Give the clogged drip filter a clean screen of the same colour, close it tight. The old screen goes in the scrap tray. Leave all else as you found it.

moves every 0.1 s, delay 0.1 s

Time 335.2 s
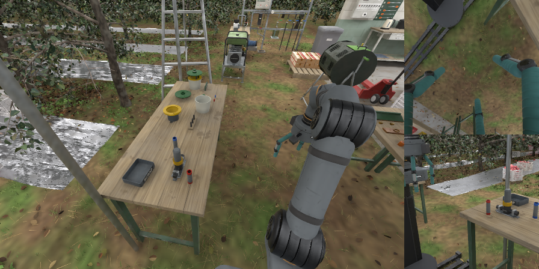C541 R599637370500600499402500520128e573549320

hold
B500503500
B500510500
B500521500
B500531500
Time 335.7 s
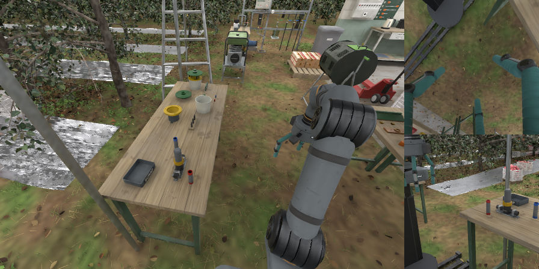C541 R599637370500600499402500520128e573550320

B500541499
B500549499
B500555499
B499561500
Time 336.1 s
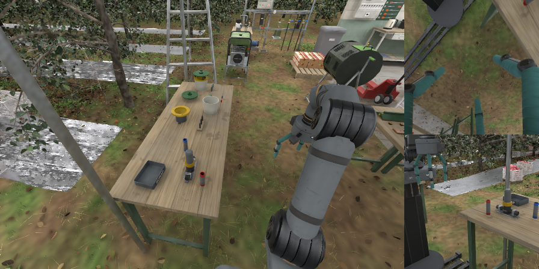C541 R599637370500600499402500520128e573550320

B499565499
B500567499
B500567499
B500567499
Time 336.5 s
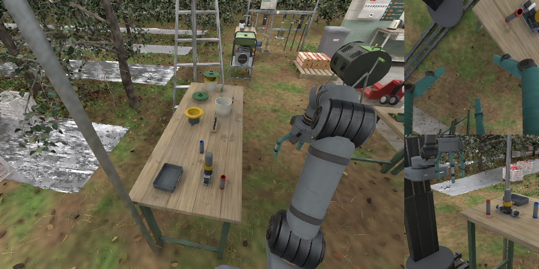C541 R599637371500600499402500520128e577549319

B499564499
B499560500
B500554500
B500548499
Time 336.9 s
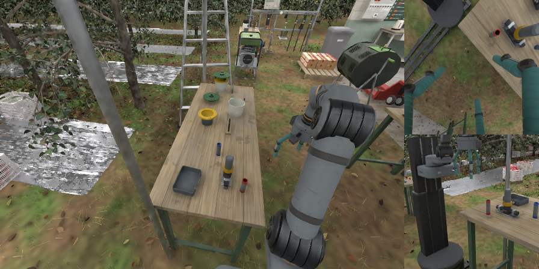C541 R599637371500600499402501520128e573549320

B500539499
B499529500
B499520500
B500510500
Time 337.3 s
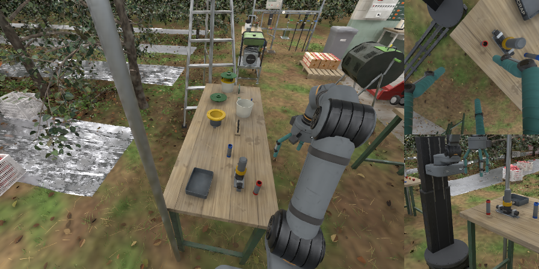C541 R599637370500600499402501520128e575549320

hold
hold
hold
hold
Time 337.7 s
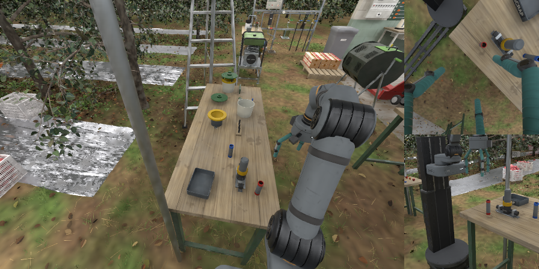C541 R599637370500600499402500520128e573549320

hold
hold
hold
R491502505500518500460
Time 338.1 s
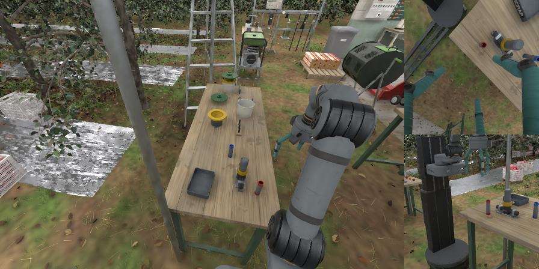C541 R599637370500600499402500520128e573549320

R481504511500537500460
R475506515500544500460
R476506515500545500460
R478505514500545500464
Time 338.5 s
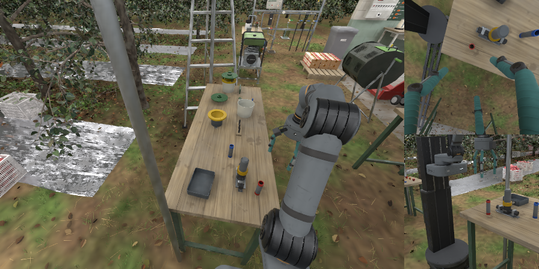C541 R590639376500600499431501572107e567551324

R478505514501545500500
R477505514501545500500
R476506514500545500500
R476506514500545500500
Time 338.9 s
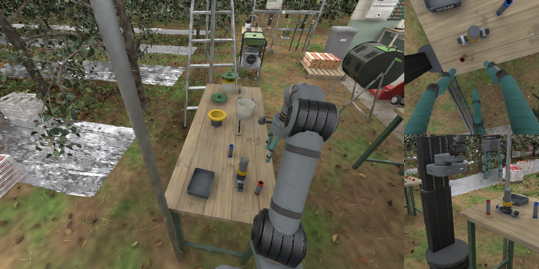C541 R581641381500600499483501599080e562553328

R477506514500545500500
R477507514501545500500
R477507514501545500500
R478508514500546500500
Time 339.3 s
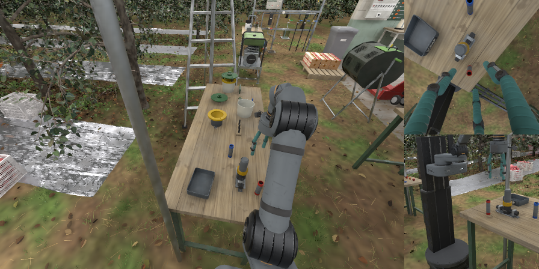C541 R571644388500600500548500587080e555557332

R478509514500545500500
R479511513501545500500
R480513512501545500500
R483516510500545501500
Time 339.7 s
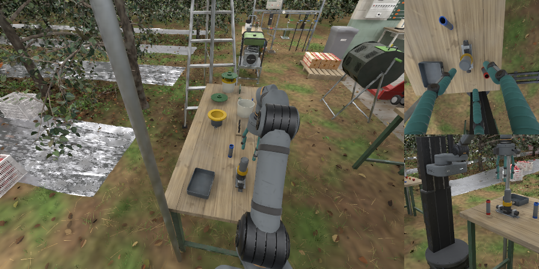C541 R561649394500600500596500529080e548563338

R487518509500542501500
R493513505501526500500
hold
hold
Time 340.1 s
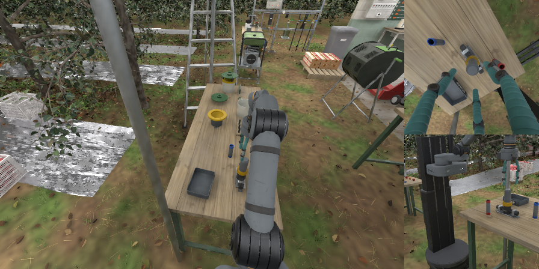C541 R558654396500600500599500489080e545567340

R501499500500500500500
hold
hold
R500517497500501500492
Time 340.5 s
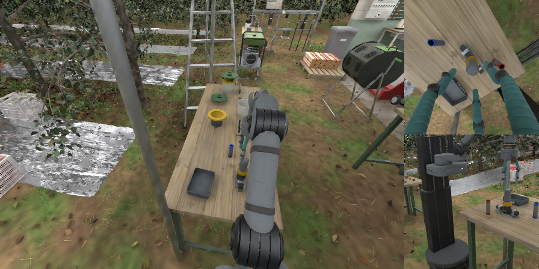C541 R558654396500600500599500489080e545567340

R501535495500503500500
R501549496500505500500
R501554499500506500500
R501553500500506500500
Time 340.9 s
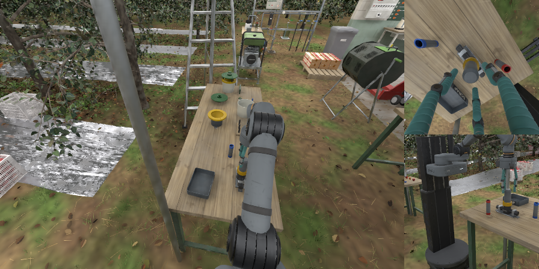C541 R558673395500600500598500483072e545574343

R501545500501505500500
R500535500501504500500
R499525500501503500475
R500513501
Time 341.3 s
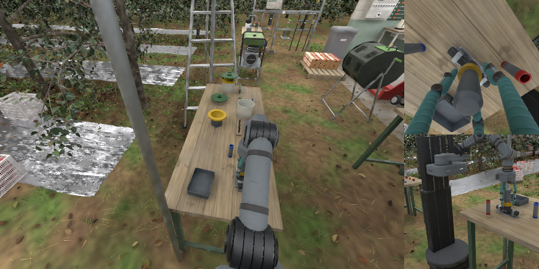C541 R558688395500600500597500477072e546581347

R500504501500499500500
R500500500
hold
R501500497
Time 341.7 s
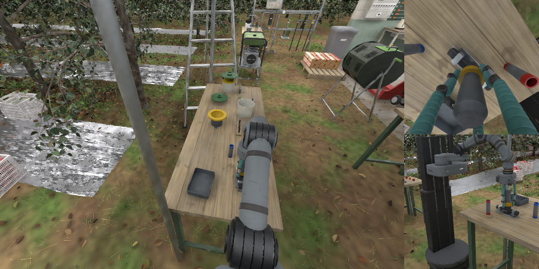C541 R558690395500600500597500477058e546584347

hold
hold
hold
R500500497500493500500
R500500497500484500500
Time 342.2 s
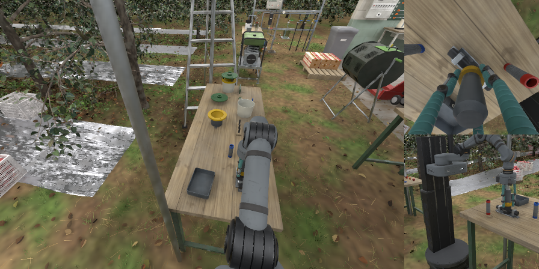C541 R558690395500600500597500478057e546584347

R500500497500473499500
R501500497500463499500
R500500497500452499500
R500500496500444499500
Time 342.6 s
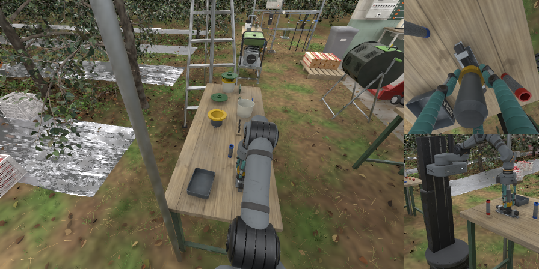C541 R558690396499600500597500524057e547582348

R500500496500441499500
R500499496500440499500
R500499496501440499500
R500499496501439499500
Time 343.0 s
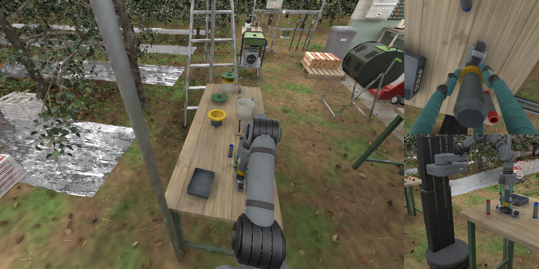C541 R558690395499600500544501590057e549580349

R501499496501441499500
R501499496501440499500
R501499496501439499500
R501499496501440499500
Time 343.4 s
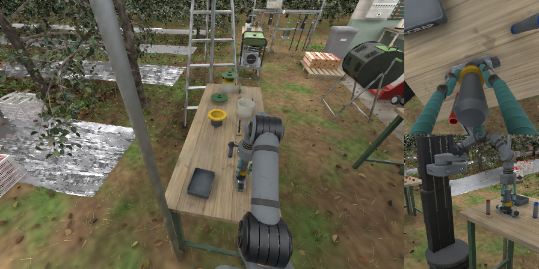C541 R558690395499600500458500591057e551579350

R501499496501440499500
R501499496501440499500
R501499496500439499500
R501499496500440499500
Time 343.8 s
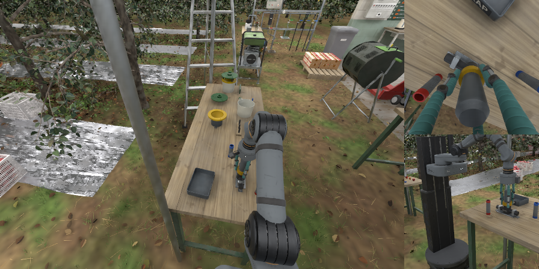C541 R558690395499600500403499525057e553578350

R501499496501440499500e500497499
R501499496501441499500
R501499496501441498500
R501498497501440499500
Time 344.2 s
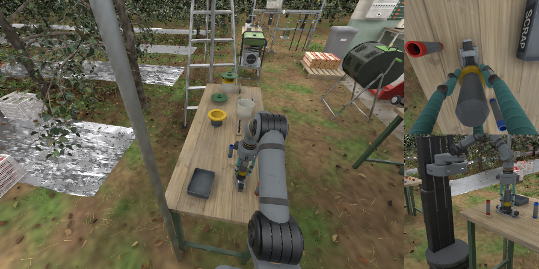C541 R558690395499600500414499449057e553577350

R501498497500439499500
R500498497501440499500
R500498497501440499500
R500498497501440499500
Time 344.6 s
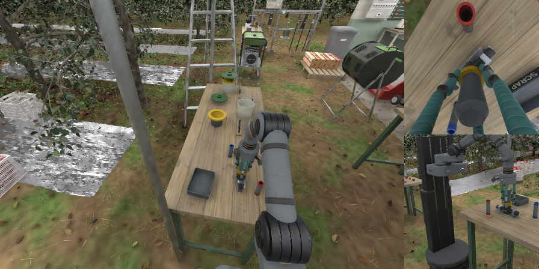C541 R558690395499600500496500400057e555577350

R500498497501439499500
R500498497501444499500
R500498496501465499500
R500498496501487499500
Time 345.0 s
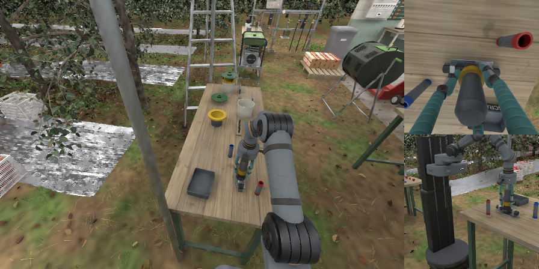C541 R558690395499600499566500425057e557578350

hold
hold
R500498496501501500510
R500498496501507500500
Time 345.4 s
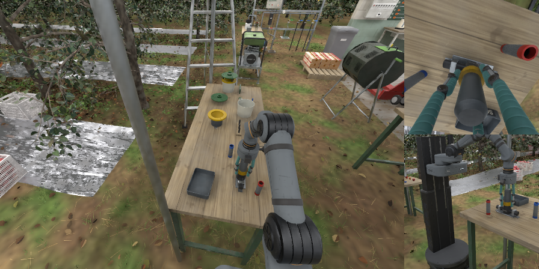C541 R558690395500600500574500433057e557577350

R500498498500526499500
R500499500500545500500
R500501501500554500500
R500501501500556500500
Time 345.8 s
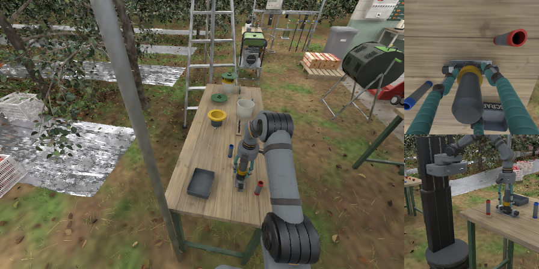C541 R558689395500600500535500406067e556576350

R500500501500556501500
R500500500500555501500
R500500500499555501500
R500500500499556500500
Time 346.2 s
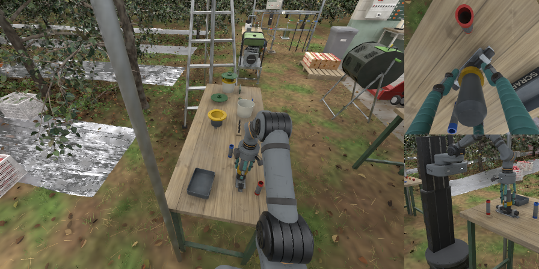C541 R558689395500600501464500407067e555576351

R500500501500555500500
R500500501500555500500
R500500500500555501500
R500501500500555501500
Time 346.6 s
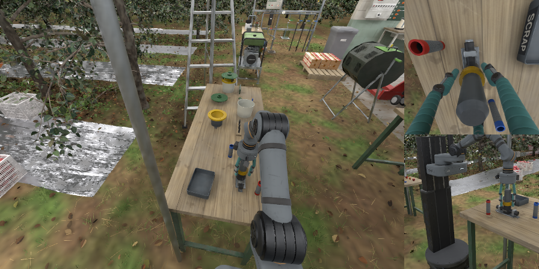C541 R558689395500600500406500465067e553577351

R500501500500556500500
R500500501500555500500
R500500501500555500500e493504498
R500500500500555501500
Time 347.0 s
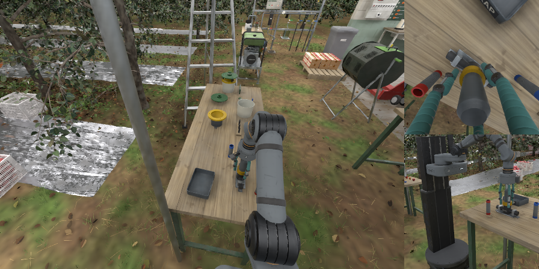C541 R558690395500600500411500545067e551578351

R499500500500556501500
R500500501500556500500
R500500501500555500500
R500500500500552500480
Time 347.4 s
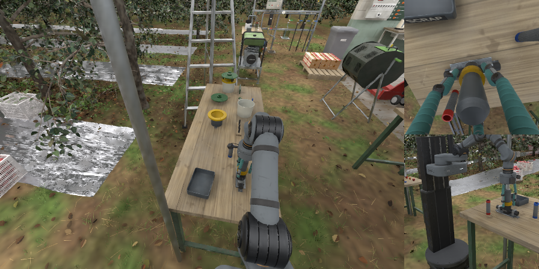C541 R558689396500600500474500597067e549579350

R500500500500534500500
R500500500500511500500
R500500500500479500500
R500500500500454499500
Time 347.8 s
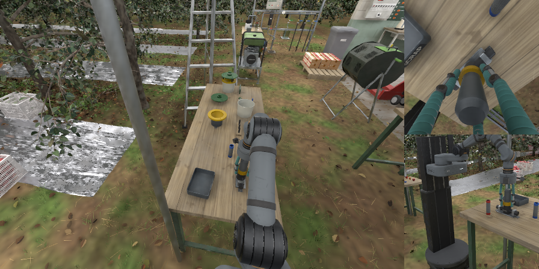C541 R558689396500600500524500597058e548580349

R500500500500442499500
R500500500500440499500
R500499500500440499500
R500499500500440499500
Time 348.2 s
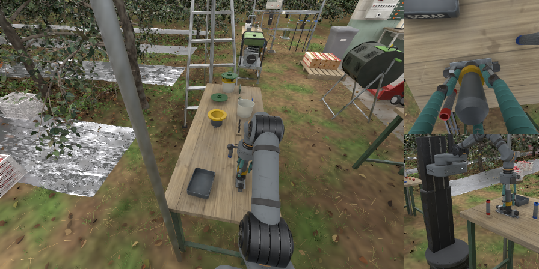C541 R558689396500600500449500586057e550579350

R500499500501440499500
R500499500501441499500
R500499500501441499500
R500499500501440499500
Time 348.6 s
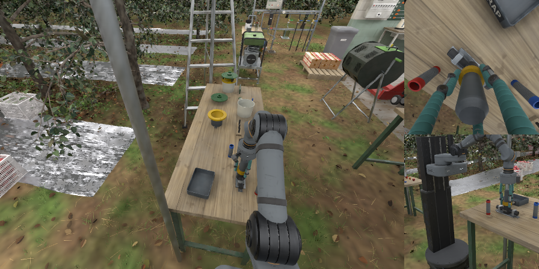C541 R558689396499600499400499503057e553578351

R500499500501440499500
R500499500501440499500
R500499500502440499500
R500499500502440499500
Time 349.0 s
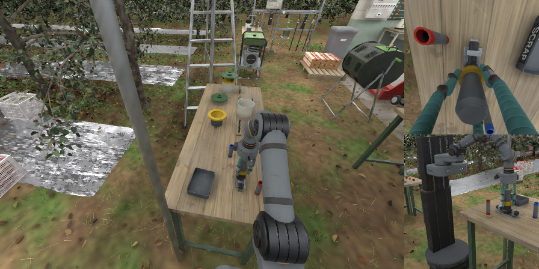C541 R558689396500600499436499423057e554577351

R500498500501440500500
R500498500501440500500
R500498500501441500500
R500498500501441500500
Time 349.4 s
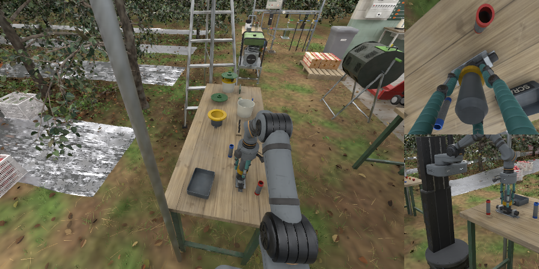C541 R558689396500600499510499400057e556577351

R500498500501440500500e500497498
R500498500501445500500
R500498500501466500500
R500498500501487500500
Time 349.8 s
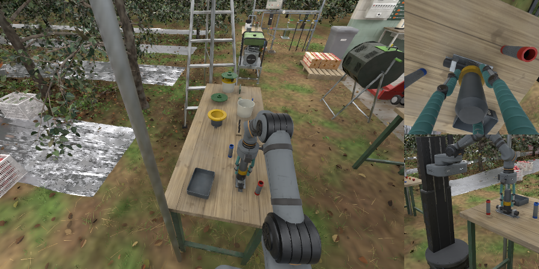C541 R558689396500600499582499443057e557577350

hold
hold
R500498500501502500510
R500498500501508500500
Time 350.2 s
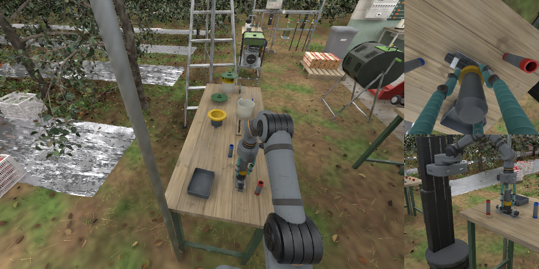C541 R558689396500600499588499453057e557577350

R500498500501528500500
R500501500500548501500
R500501500500557501500
R500501500500558500500
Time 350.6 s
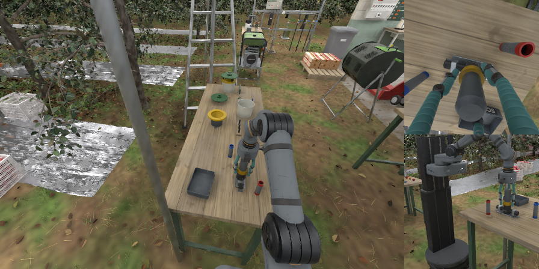C541 R558688396500600500563500422067e556577351

R500500499500559500500
R500500500500559500500
R500500500500560501500
R500501500500559501500
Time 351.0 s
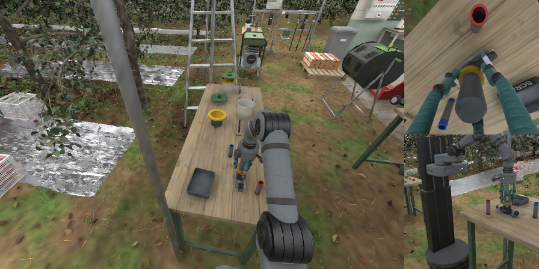C541 R558689396500600500480500402067e555576351

R500500500500559501500
R500500500499558500500
R500500500499559500500
R500501500500558501500
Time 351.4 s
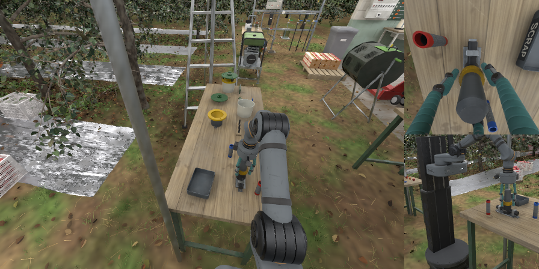C541 R558689396500600500407500463067e553577351

R500500500500559501500
R500500500500559500500
R500500500500558500500
R499500500500558500500
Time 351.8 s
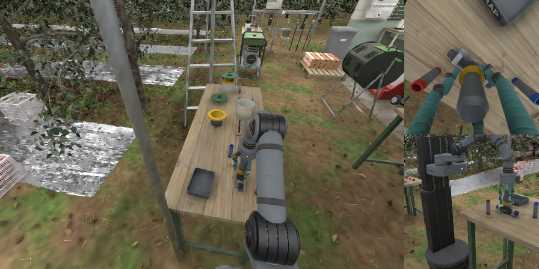C541 R558689396500600500408500539067e551578351

R500500500500559500500
R500500500500559500500
R500500501500559501500
R500501500500555501480
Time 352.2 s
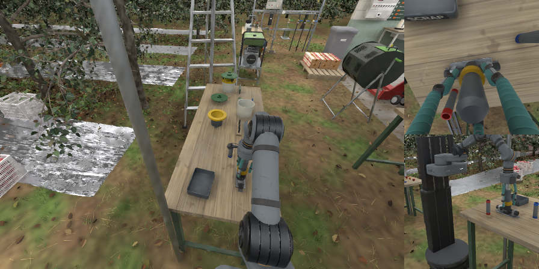C541 R558689396500600500472500596067e549579350

R500501500500536500500
R500500500500512500500
R500499500500479499500
R500499500500453499500
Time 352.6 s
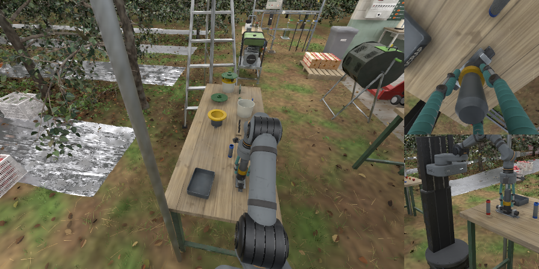C541 R558689396500600500524500597058e549580349

R500499500500442499500
R500499500500440499500
R500499500500440499500
R500499500501440499500
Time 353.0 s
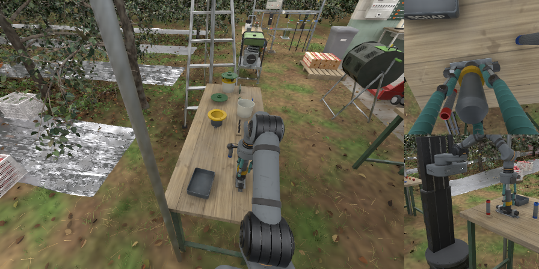C541 R558689396500600500440500580057e551578350

R500499500501440499500
R500499500501440499500e500498500
R500499500501441499500
R500499500501441499500
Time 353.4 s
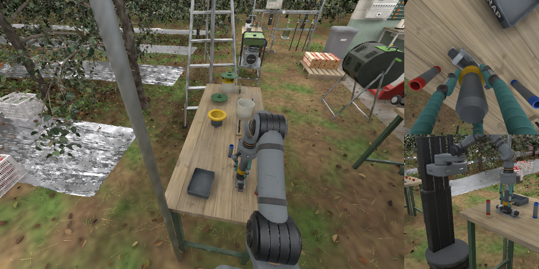C541 R558689396499600499401500513057e551578351

R500498500501440499500
R500498500501439499500
R500498500502440499500
R500498500502440500500
